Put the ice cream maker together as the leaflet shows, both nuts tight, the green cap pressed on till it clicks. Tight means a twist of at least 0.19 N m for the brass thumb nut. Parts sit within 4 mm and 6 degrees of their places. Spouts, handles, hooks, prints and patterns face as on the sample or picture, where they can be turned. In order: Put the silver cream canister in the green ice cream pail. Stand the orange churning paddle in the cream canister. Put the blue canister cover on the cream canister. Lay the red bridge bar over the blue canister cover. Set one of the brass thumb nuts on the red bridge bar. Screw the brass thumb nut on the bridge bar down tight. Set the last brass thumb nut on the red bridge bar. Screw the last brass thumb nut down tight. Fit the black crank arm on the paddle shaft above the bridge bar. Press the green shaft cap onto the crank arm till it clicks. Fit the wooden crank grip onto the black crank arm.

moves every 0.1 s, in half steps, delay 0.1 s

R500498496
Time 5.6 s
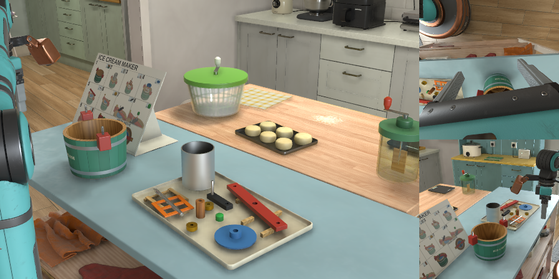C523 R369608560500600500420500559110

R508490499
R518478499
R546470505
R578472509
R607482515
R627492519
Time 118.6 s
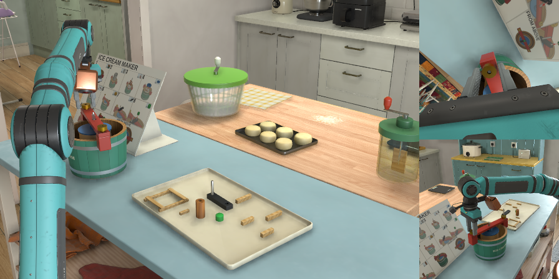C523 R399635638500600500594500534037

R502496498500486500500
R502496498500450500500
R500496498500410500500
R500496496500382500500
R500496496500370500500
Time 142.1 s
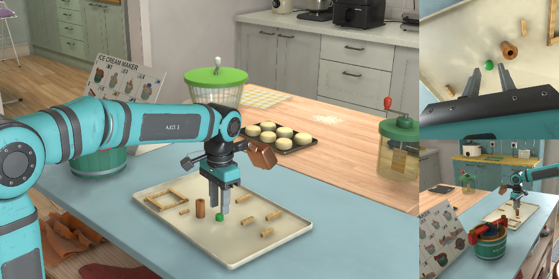C523 R503668530499600500445499583035

R500500500
R498510498
R498522498
R498530498
R500530498498500498500
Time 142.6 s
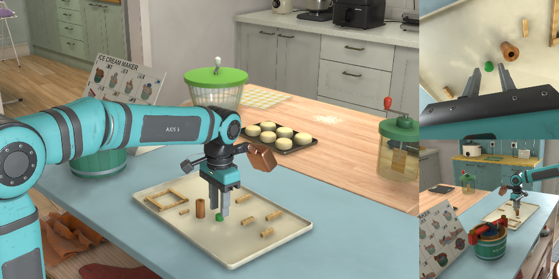C523 R503671530499600500445499583035

R500520500
hold
hold
R498498498500500500465
hold
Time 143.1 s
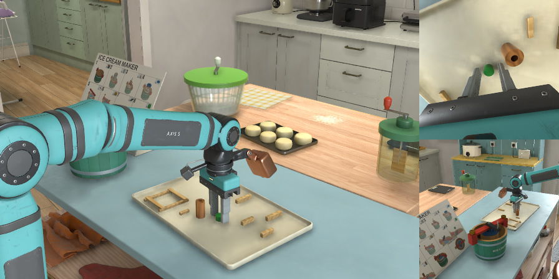C523 R503675530500600499445501583033

hold
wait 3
R500488498
R498476498
R498454500
R494436504
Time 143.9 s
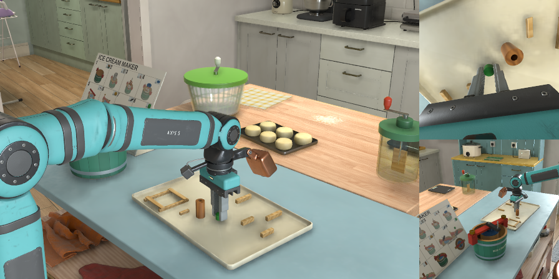C523 R503673530500600499445501583020

R481414517
R464404532
R442402550
R430410561500498500500
R419422571
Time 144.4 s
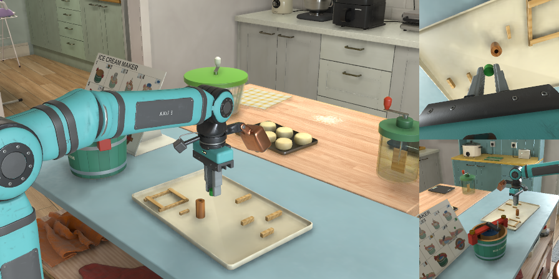C523 R498656535501600499445501583020

R415430574502496502500
R413436576
R410440578
R408446580500498502500
R408450582
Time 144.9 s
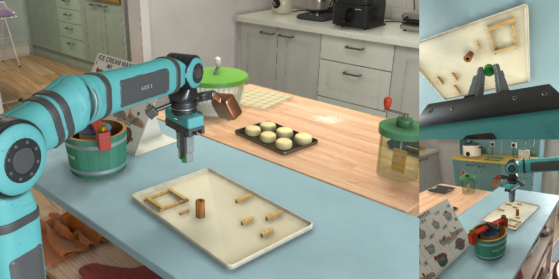C523 R480641551500600500443501582020

R408454582500496500500
R406456582
R404458582502496500500
R404462584502498502500
R406464584502498502500
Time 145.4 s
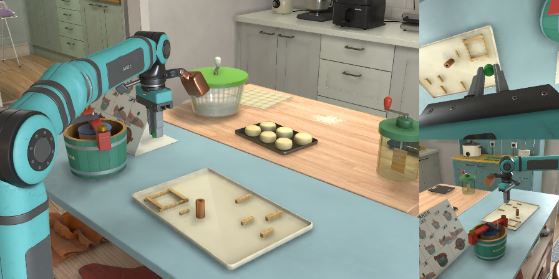C523 R460631569501600499441501581020

R406466584502498502500
R404470584
R404472586500496502500
R402476585
R404478586
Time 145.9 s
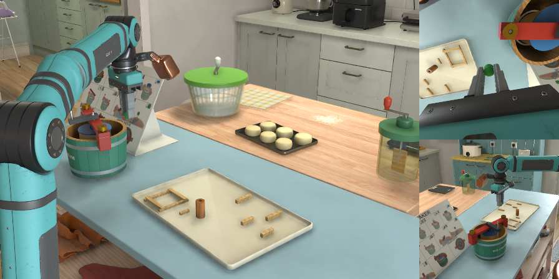C523 R439624588501600500440500580020

R404484584502498502500
R406488582
R413496574502498500500
R423506565500498500500
R445518546
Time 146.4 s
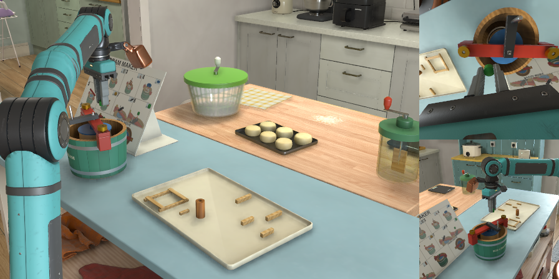C523 R418621606500600500438500579020

R464528530
R485526513
R494520504
hold
hold
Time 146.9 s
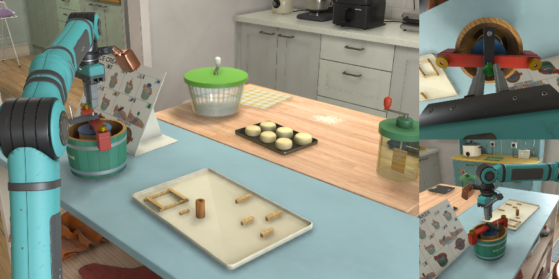C523 R410626613500600500438500578020

R500498496
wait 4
R502496496
hold
hold
hold
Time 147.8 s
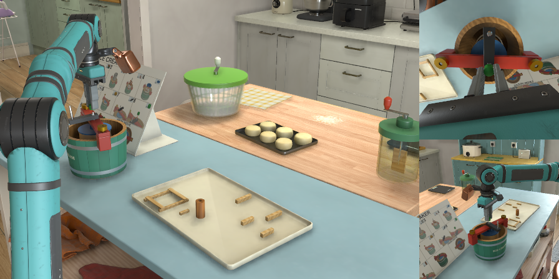C523 R410627613500600500438500578020

R502506496
R502514496
R502518496
R500518496
R500518496
R500518496
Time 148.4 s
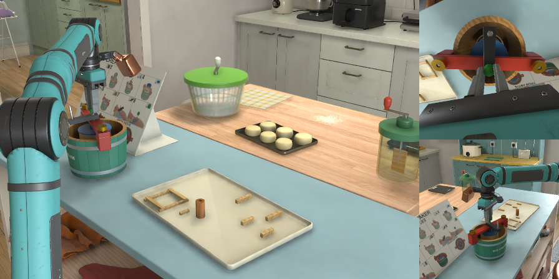C523 R411630613500600500438500578020

R500518498
R500522498
hold
R500524500
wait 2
R500514500500500502500
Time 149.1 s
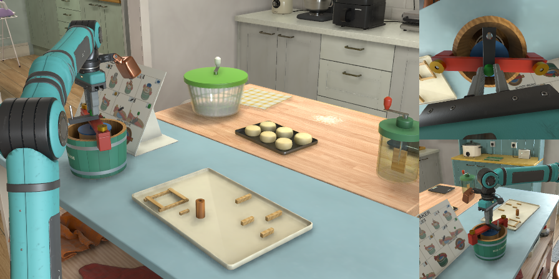C523 R411631613500600500438500578020

R502506500
R502498498498500504500
R500492496
R500490496
hold
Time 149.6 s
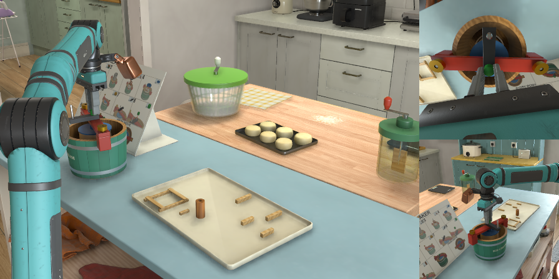C523 R411631613499600499438500578020

hold
R500492496
hold
hold
R500498498500502500500
R500502498
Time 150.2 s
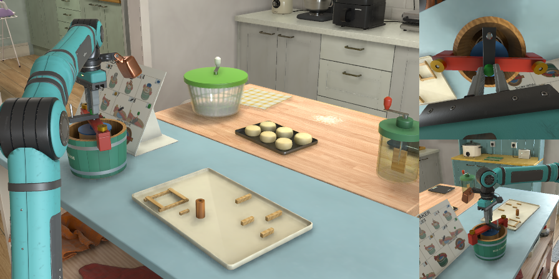C523 R411631613498600499438500578020

R500504498500504500500
R500500496500502502513
hold
hold
hold
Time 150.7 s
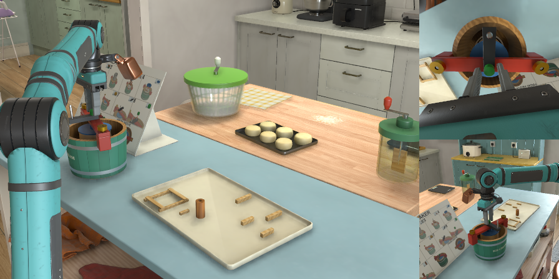C523 R411631613498600499439499579033

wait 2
R500490498
R500478498
R500454498
R502434496
R511426487
R524432474
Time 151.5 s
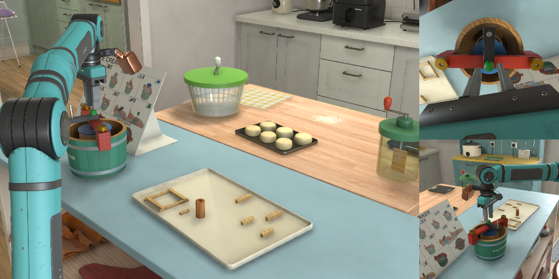C523 R411625613498600499439499579033

R550450447500498500500
R573470425500494500507
R591488406502492498500
R597502400502490498500
R597512398500490498500
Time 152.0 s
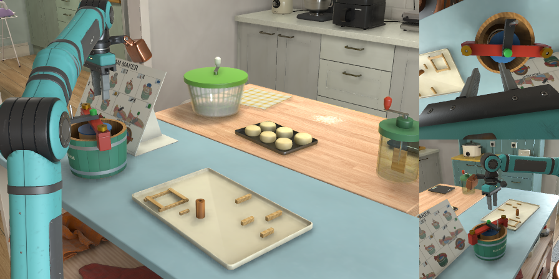C523 R422616602498600499437499578040

R597518400500490500500
R597524400500490498500
R597526400500490498500
R597530402500490498500
R597534402500492498500
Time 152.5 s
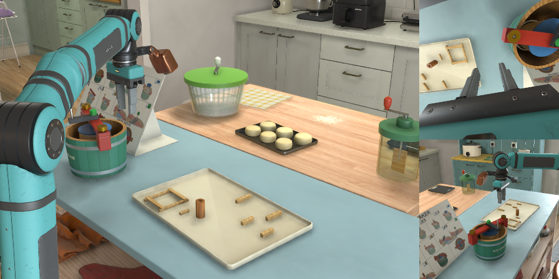C523 R443621581498600500431499573040

R595538404500492498500
R595540402500490498500
R593544404500490498500
R593548406500490498500
R591554408500490498500
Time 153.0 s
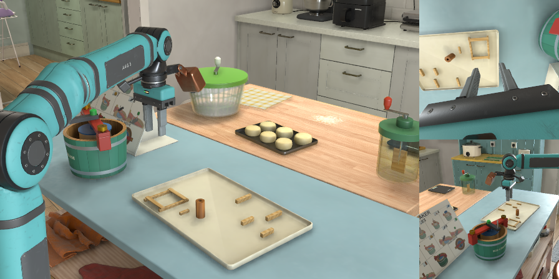C523 R464630561499600500426499568040

R588560410500490498500
R584568414500490498500
R580574419500490498500
R567578430500492498500
R554580444500494498500
